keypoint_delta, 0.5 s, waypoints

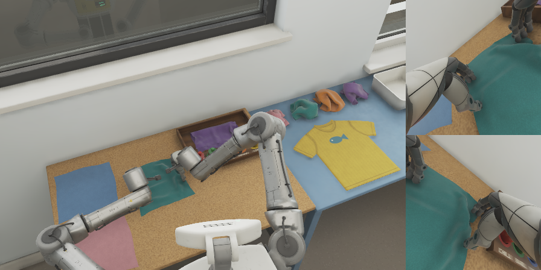R -127 1317 1012, 1 100 -1, -38 1 93, 73, tips 11 6 134, 25 95 135, 6 95 135, -11 96 132. L -291 1319 928, 1 100 -1, 37 -2 -93, 59, tips 12 -13 134, 25 -88 136, 7 -89 135, -11 -89 132. Base. Camera 1338, -1 73 68, 100 2 0

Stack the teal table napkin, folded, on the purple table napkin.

R500502500501500495498500503t500500500i500500500m500500500r500500500 L500505498498500507501499499t500500500i500500500m500500500r500500500 B500500500
